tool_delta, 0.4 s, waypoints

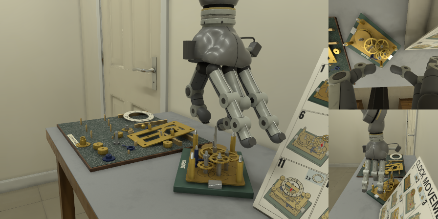R 93 142 498, 0 100 -1, 43 -1 -90, 34, tips 0 -30 158, 30 122 159, 0 27 160, -30 125 157. Base. Camera 267, 0 22 97, 100 -1 0

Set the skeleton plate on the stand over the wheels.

R500500500500500500579t500455522i500504496m500550520r500500500
